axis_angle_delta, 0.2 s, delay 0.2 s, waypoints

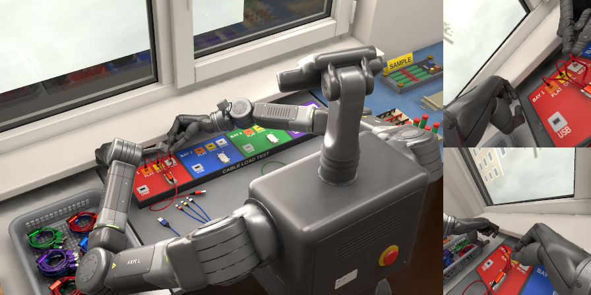R 612 44 95, -18 82 -54, 94 31 16, 0, tips 15 37 126, 17 51 125, 6 44 68, -10 41 60, -22 41 55. L 624 202 66, 18 7 -98, -98 15 -16, 5, tips 18 -32 106, 18 -62 108, 6 -44 74, -10 -40 66, -21 -39 60. Base. Camera -482 551 1160, 64 -39 -67, -52 -85 0

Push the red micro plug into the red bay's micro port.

right position: 0.3 0.5 0.2; rotation: -0.27 -0.79 0.54 0.5; gripper: 0.0; thumb: 0.1 1.1 -0.3; index: 0.1 -0.7 -0.2; middle: 0.0 0.0 -0.1; ring: 0.1 0.0 -0.1; little: 0.0 0.0 0.0
left position: 0.0 0.0 0.0; gripper: 0.5; thumb: 0.0 0.0 0.0; index: 0.0 0.0 0.0; middle: 0.0 0.0 0.0; ring: 0.0 0.0 -0.1; little: 0.0 0.0 0.0
base: 0.0 0.0 0.0
